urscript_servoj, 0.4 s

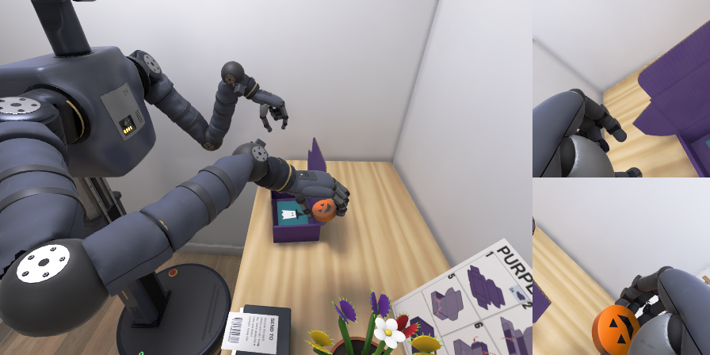R joints 72 51 -81 111 31 -57 64, 614 -171 261, 30 5 -95, 94 17 31, 49, tips 15 16 125, 21 80 125, 5 80 125, -12 74 122, -28 75 109. L joints 28 14 -11 131 7 -112 20, 502 205 300, 14 1 -99, -99 -8 -14, 18, tips 15 -23 125, 15 -70 125, 6 -43 74, -10 -40 66, -22 -39 60. Torso joints 788. Base. Camera 518 -614 660, -6 82 -57, 100 4 -4
servoj([1.2606, 0.8876, -1.4169, 1.9313, 0.5331, -0.9934, 1.1091]) # right
rq_move(125) # right
set_thumb([0.015, 0.016, 0.125]) # right
set_index([0.021, 0.080, 0.125]) # right
set_middle([0.005, 0.080, 0.125]) # right
set_ring([-0.012, 0.074, 0.122]) # right
set_little([-0.028, 0.075, 0.109]) # right
servoj([0.4808, 0.2372, -0.1897, 2.2905, 0.1147, -1.9538, 0.3540]) # left
rq_move(206) # left
set_thumb([0.015, -0.023, 0.125]) # left
set_index([0.015, -0.070, 0.125]) # left
set_middle([0.006, -0.043, 0.074]) # left
set_ring([-0.010, -0.040, 0.066]) # left
set_little([-0.022, -0.039, 0.060]) # left
set_torso([0.788])
set_base([0.000, 0.000, 0.0000])

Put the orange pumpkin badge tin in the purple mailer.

servoj([1.2473, 0.6729, -1.4920, 1.8538, 0.5471, -1.0345, 1.0913]) # right
rq_move(165) # right
set_thumb([0.016, 0.031, 0.123]) # right
set_index([0.021, 0.070, 0.124]) # right
set_middle([0.005, 0.074, 0.124]) # right
set_ring([-0.012, 0.073, 0.122]) # right
servoj([0.4819, 0.2376, -0.1878, 2.2880, 0.1166, -1.9528, 0.3530]) # left
rq_move(207) # left
set_index([0.014, -0.069, 0.125]) # left
set_ring([-0.010, -0.040, 0.067]) # left
set_little([-0.021, -0.039, 0.060]) # left
set_base([0.000, 0.000, -0.0005])
